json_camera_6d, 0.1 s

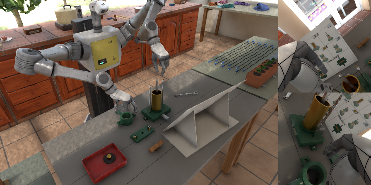R -75 100 1052, 2 82 58, 98 10 -17, 87, tips 10 -1 134, 26 103 136, 7 103 135, -11 43 71. L 112 -114 1017, 5 83 55, -58 -42 70, 14, tips 15 -29 134, 16 -71 135, 7 -48 72, -11 -45 65. Base. Camera 765, -3 -82 -57
{"right": {"position": [-0.075, 0.100, 1.052], "rotation": [0.192, -0.570, 0.799, 0.981, 0.097, -0.167], "gripper": 0.087, "thumb": [0.010, -0.001, 0.134], "index": [0.026, 0.103, 0.136], "middle": [0.007, 0.103, 0.135], "ring": [-0.011, 0.043, 0.071]}, "left": {"position": [0.112, -0.114, 1.017], "rotation": [-0.815, 0.355, -0.458, -0.577, -0.425, 0.698], "gripper": 0.014, "thumb": [0.015, -0.029, 0.134], "index": [0.016, -0.071, 0.135], "middle": [0.007, -0.048, 0.072], "ring": [-0.011, -0.045, 0.065]}, "base": [0.000, 0.000, 0.000]}

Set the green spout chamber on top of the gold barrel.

{"right": {"position": [-0.072, 0.114, 1.063], "rotation": [0.212, -0.568, 0.796, 0.977, 0.101, -0.188], "gripper": 0.087, "thumb": [0.010, -0.001, 0.134], "index": [0.026, 0.103, 0.136], "middle": [0.007, 0.103, 0.135], "ring": [-0.011, 0.043, 0.071]}, "left": {"position": [0.132, -0.131, 1.042], "rotation": [-0.903, 0.266, -0.337, -0.427, -0.483, 0.764], "gripper": 0.016, "thumb": [0.014, -0.027, 0.134], "index": [0.016, -0.074, 0.135], "middle": [0.007, -0.047, 0.074], "ring": [-0.011, -0.044, 0.070]}, "base": [0.000, 0.000, 0.000]}
